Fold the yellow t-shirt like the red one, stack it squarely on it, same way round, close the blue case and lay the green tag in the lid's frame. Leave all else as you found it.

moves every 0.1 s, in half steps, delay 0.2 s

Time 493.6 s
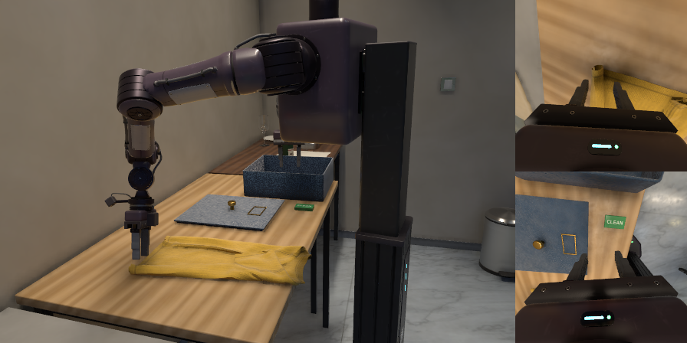C516 R525593593500600500599500486051e588503621 L413628494497597475511525596046e435514455

L502500492531502496500
L500502491519500498500
L500506491507500499500
L501514494
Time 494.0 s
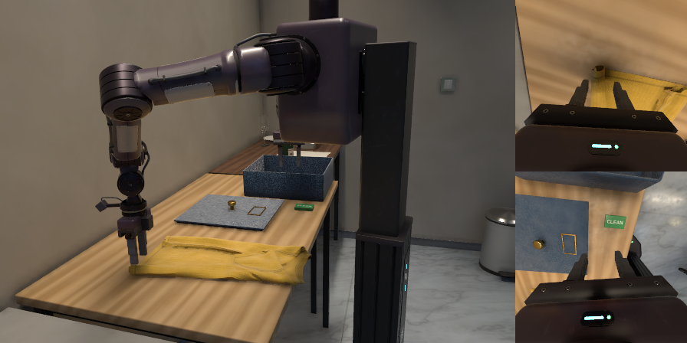C516 R524593592500600500599500486051e588503621 L413628492500600498513502599046e436512439

L499518493
L501520494
L501522494
L501522494
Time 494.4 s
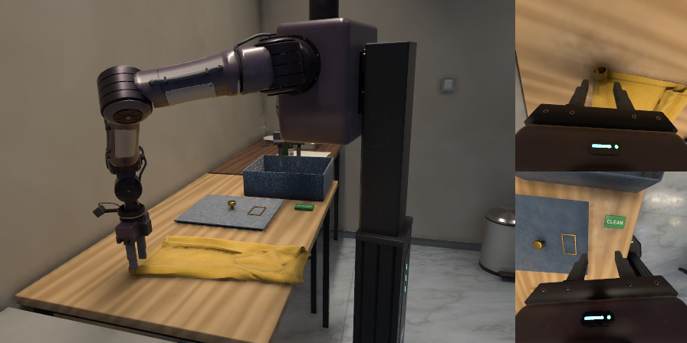C516 R524593593500600500599500486051e588503621 L412632491500600499513501599046e436514439

L502518496
hold
L503502499
hold
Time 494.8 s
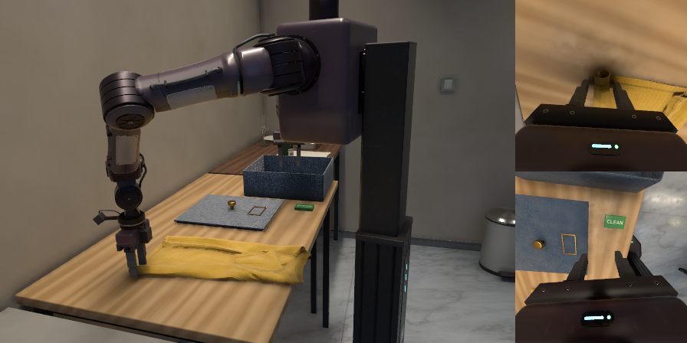C516 R524593592500600500599500486051e588503621 L412636490500600499513501599046e436517440

hold
L501498498500500500491
hold
hold
L501498498500500500491
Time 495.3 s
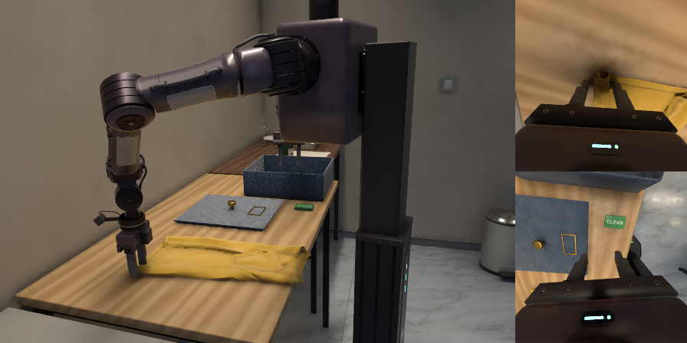C516 R524593592500600500599500486051e588503621 L412636490500600499513501599042e436517441

L501498498500500500491
L503500499500500500491
L503500499500500500491
L501498498502500501491
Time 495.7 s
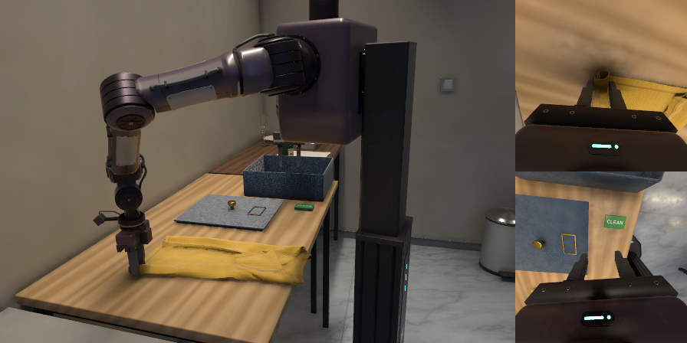C516 R524593592500600500599500486051e588503621 L412636490501600499513501599024e436517441

L501498498502500501491
L501498498500500500493
L503500499500500500496
L501500498500500500497
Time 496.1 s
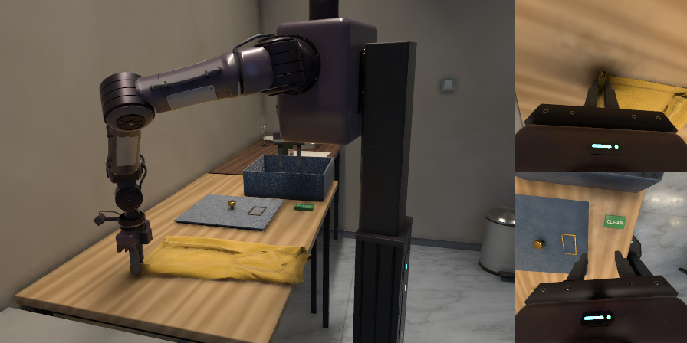C516 R524593592500600500599500486051e588503621 L412636490500600500513500599007e436517440

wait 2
L503498499500500500497
hold
L501500498
hold
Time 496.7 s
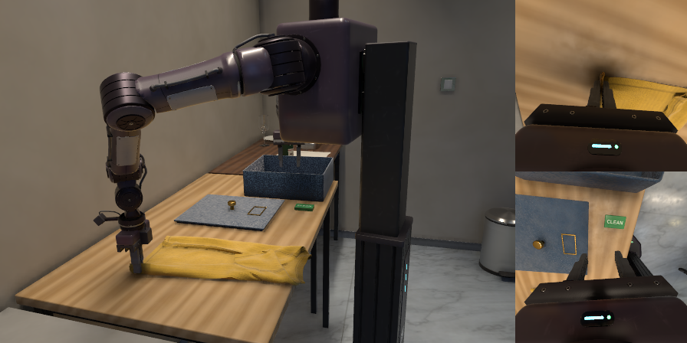C516 R524593592500600500599500486051e588503621 L412636490500600499513501599004e436517440

hold
L501494498
L503490499
L502490501
L502488501
L503488504
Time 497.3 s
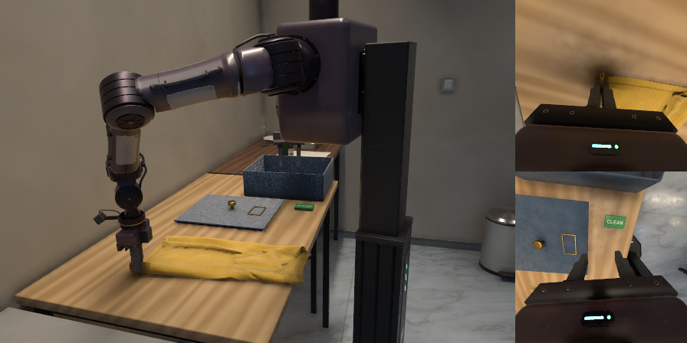C516 R524593592500600500599500486051e588503621 L412635490500600499513501599004e436516440

L502488505
L503490508
L503490508
L505492507
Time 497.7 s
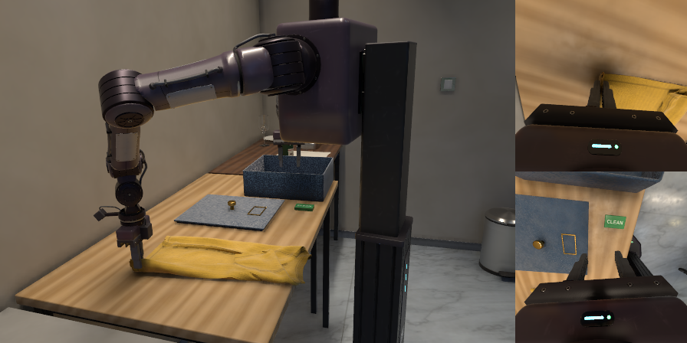C516 R524593592500600500599500486051e588503621 L413633492500600499513500599004e436515440

L504494509499502502500
L504498511496504503500
L504500513492506503500
L505500516489508504500
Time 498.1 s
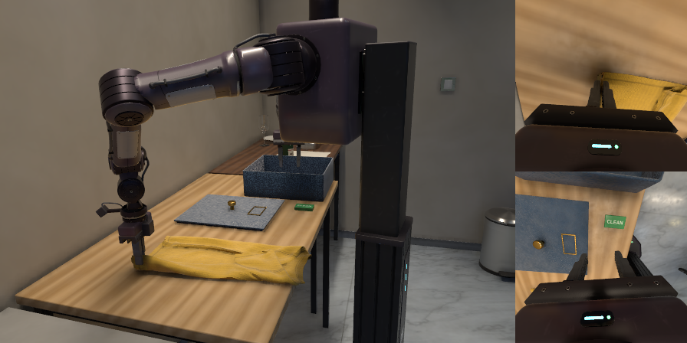C516 R524593592500600500599500486051e588503621 L413632494499600498515502599004e436515442

L508500520487510504500
L507500522487510503500
L506502519489508504500
L504502513489506504500
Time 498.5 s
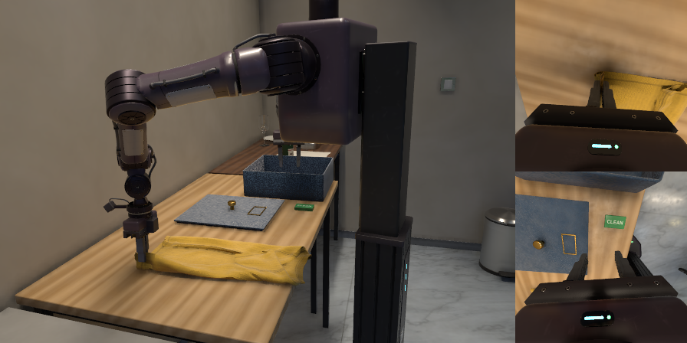C516 R524593593500600500599500486051e588503621 L414632499497599489521511597004e435516452

L504502511492506503500
L503502508495504502500
L504504506
L504504506
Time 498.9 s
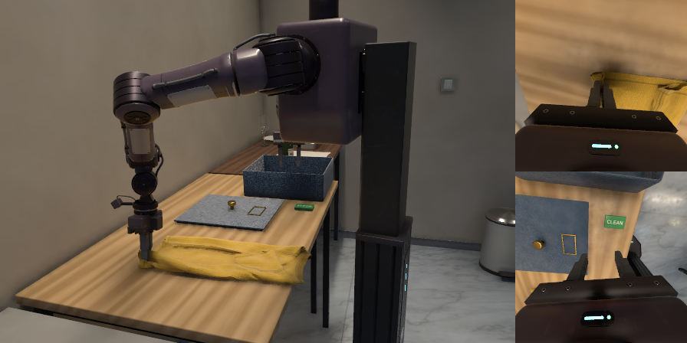C516 R525593593500600500599500486051e588503621 L415633502494598483525517595004e436517459

L503504504
L501504503
L502504501
L502504501
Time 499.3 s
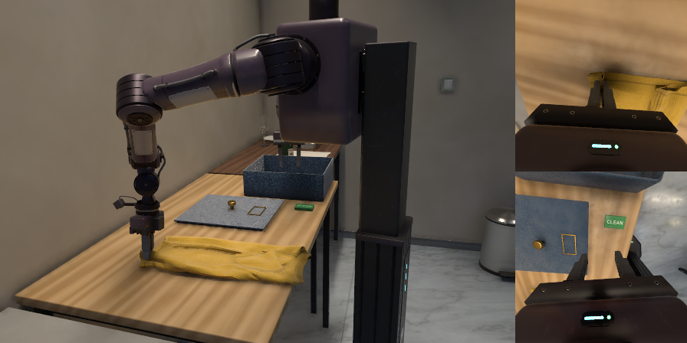C516 R525593593500600500599500486051e588503621 L415634503494598483525518595004e436518460

L501504498
hold
hold
L501500498
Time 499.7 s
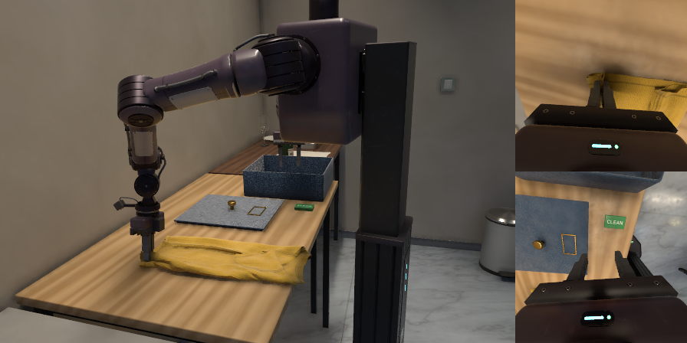C516 R525593593500600500599500486051e588503621 L415635504494598483525518595004e437518461

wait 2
L503498499500500500512
L502498501
L503498504
L503500504
